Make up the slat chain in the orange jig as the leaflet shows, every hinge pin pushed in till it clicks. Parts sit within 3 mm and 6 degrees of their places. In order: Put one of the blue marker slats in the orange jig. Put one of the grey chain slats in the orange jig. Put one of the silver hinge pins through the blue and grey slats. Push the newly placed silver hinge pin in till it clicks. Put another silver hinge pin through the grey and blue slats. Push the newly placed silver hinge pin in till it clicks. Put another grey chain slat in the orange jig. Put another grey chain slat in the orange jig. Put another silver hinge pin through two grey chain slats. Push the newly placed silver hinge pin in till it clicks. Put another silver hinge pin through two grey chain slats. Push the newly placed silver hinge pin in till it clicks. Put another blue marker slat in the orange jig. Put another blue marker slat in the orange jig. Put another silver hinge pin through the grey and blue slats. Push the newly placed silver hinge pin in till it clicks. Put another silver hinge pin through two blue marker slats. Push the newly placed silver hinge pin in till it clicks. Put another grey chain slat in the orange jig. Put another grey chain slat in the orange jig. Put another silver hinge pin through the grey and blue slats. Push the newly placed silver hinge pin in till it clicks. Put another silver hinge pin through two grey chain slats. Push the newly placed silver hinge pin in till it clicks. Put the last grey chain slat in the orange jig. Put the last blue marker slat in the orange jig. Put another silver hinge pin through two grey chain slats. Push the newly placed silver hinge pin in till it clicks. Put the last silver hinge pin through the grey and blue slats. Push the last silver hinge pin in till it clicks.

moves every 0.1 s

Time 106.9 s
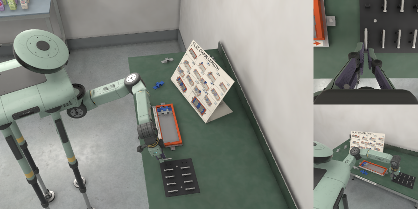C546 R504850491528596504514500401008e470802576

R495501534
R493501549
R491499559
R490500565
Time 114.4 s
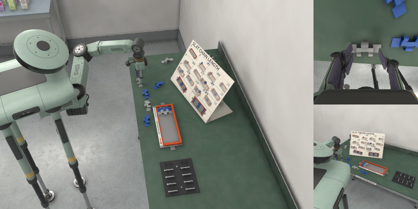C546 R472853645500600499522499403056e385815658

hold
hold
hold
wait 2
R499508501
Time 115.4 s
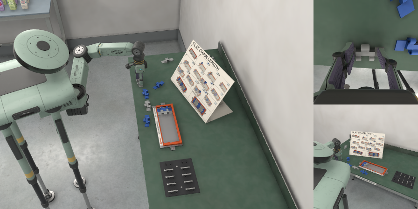C546 R472859646500600500522500403051e385817659

R500502500
hold
R500500500500500500485
hold
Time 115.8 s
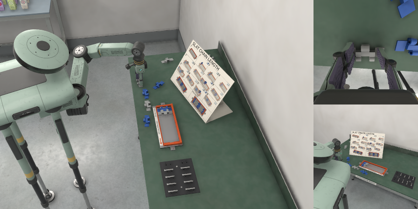C546 R472859646500600500523500403048e384818659

hold
hold
hold
hold
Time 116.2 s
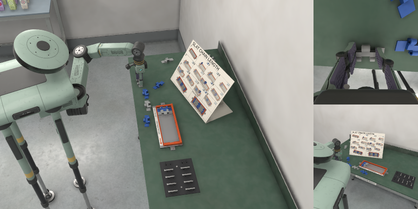C546 R472859646500600500523500403042e385818659

R500500500500500500492
hold
hold
hold
hold
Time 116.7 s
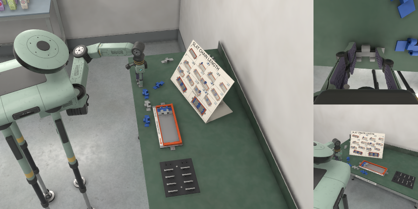C546 R472859646500600500523500403042e385818659

R500491500
R500482500
R500475500
R500475499
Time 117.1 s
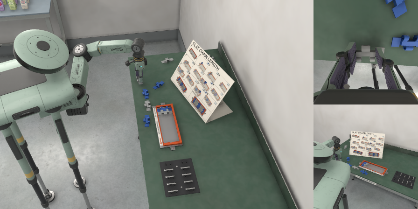C546 R472851646500600500523500403042e385815658

R502483497500495500500
R503492493500488501500
R507498486500477501500
R510499480500466500500
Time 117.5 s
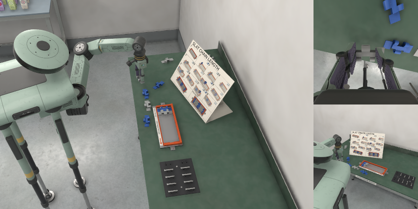C546 R474848641500600500546500411042e388810657

R513500475500459500500e509479493
R514500473500454500500
R514500472500453500500
R513500473500453499500e516492495
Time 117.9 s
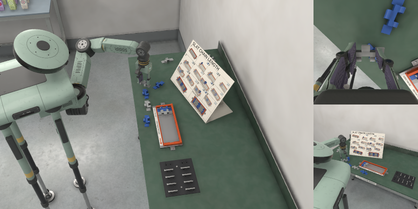C546 R480848630499600500591501459042e393801653

R514499472500453499500e518498497
R514500472499453500500e521501498
R514500472499452500500e523502497
R514500472500452500500e522500496
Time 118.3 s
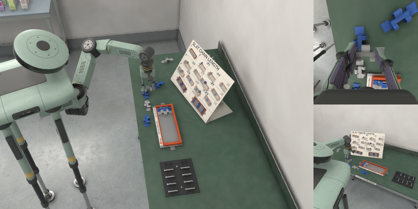C546 R486848618500600500596500528042e402800652

R514500472500451500500e524503496
R514499473500453500500e521498494
R514500472500452499500e523500493
R514500472500452500500e523499492
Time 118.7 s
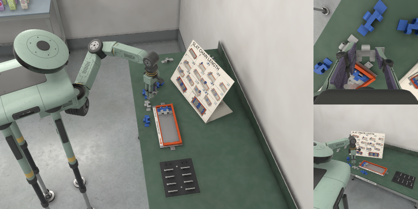C546 R492847606500600500556500583042e412800649

R514500472500452500500e525502492
R514500473500452500500e524503492
R514500473500453499500e524501490
R514500473500453500500e523501489
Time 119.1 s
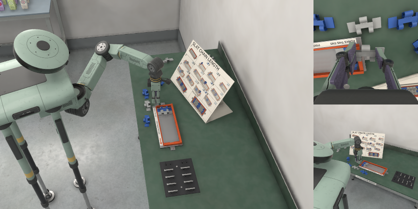C546 R498847594500600500489500599042e423800645

R514500472500452500500e523499487
R514500472500453500500e523500487
R514499471500452499500e523499485
R514500472500452499500e523502485
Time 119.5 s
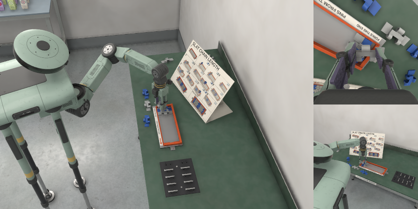C546 R504847582500600500427500569042e433800638

R514500473500453500500e522501484
R514500473499453500500e522502484
R513500474500455500500e521503484
R511502477500460500500e517499484
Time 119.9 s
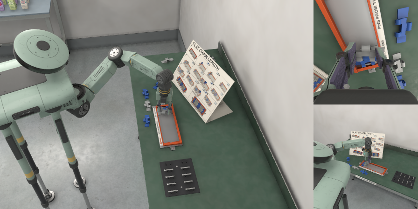C546 R509847570499600500400499510042e443801631

R508503483500471500500
R505505489500482499500
R502511495500491499500
R501517499
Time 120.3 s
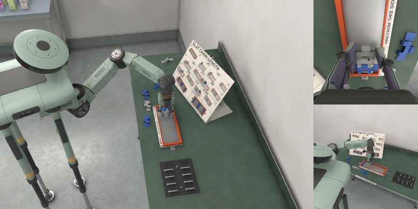C546 R511851566500600500401500485042e446800628

R500516500499500500500
R500511500
R500506500
hold
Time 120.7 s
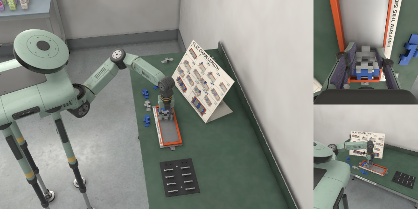C546 R511855566500600499401500485042e446802629

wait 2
R501500501
R503500501
R504501502
R502503501
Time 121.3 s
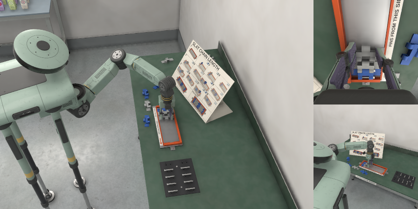C546 R512856567500600499401500486042e446802628

R500503502
R500503504
R500502506
R500501506
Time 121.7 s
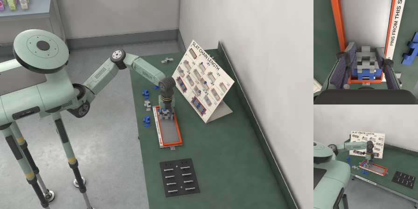C546 R512857568500600499401500486042e446803629

R500500506
R500500506
R500501505
hold
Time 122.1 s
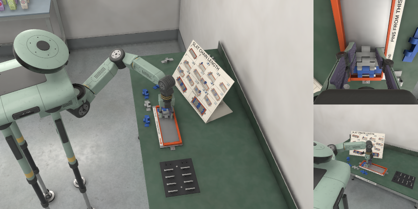C546 R512857570500600499401500486042e445803631

hold
hold
R500501501501500500510
R500501501500500500508
R500501500500500500500
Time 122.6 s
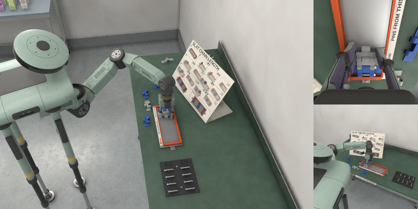C546 R512857571500600500401500486046e445803631

hold
hold
hold
R500493500
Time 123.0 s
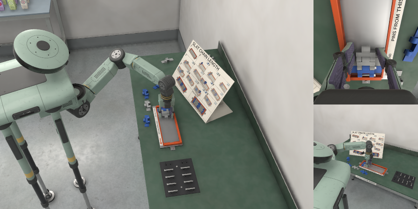C546 R512857571500600500401500486050e445803631

R500481500
R498476502500503500500
R495480505500509500500
R489488510500518500506
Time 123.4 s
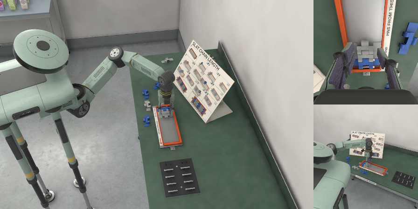C546 R511849571500600500400500492050e443800630

R481494516500530500500e486509517
R475498521500540500500e481515524
R471500524500546500500e478518526
R470500525500548500500e477520525
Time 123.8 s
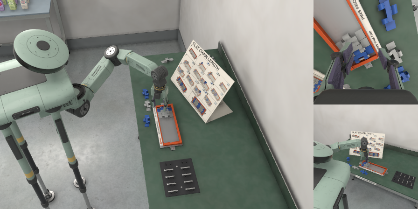C546 R501847580501600500410501544056e435805639

R468500526500550501500e473515523
R471502524501547501500e470506519
R472505523501545500500e467501517
R478509518500536501500e472500513
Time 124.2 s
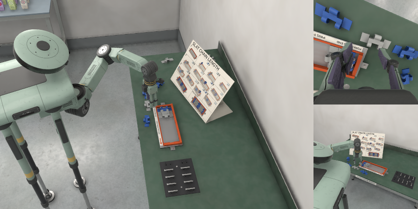C546 R490848589501600500453500588056e422809649

R485513512500524501500e482505509
R492513506500513501500
R497507502500505500500
hold
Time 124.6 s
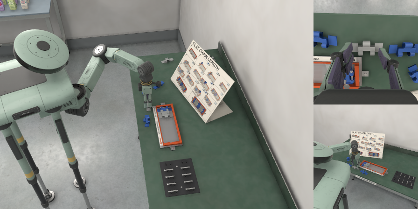C546 R484853594500600500483500599056e417811651

hold
hold
R500507501
R500514502500499500495
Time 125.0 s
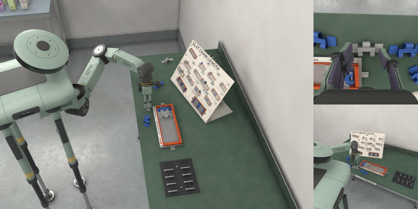C546 R484854594500600500483500599056e417812652

R500515502
R500512500
R499506499
hold
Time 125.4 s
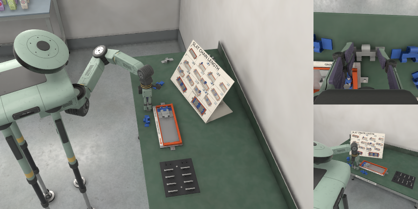C546 R484859594500600500482500598051e416814652

hold
R501500500500500500485
hold
R500500500
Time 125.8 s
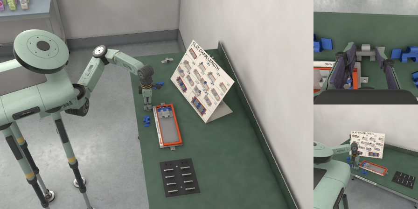C546 R484859594500600500482500598043e417814652

hold
hold
hold
R500500500500500500492
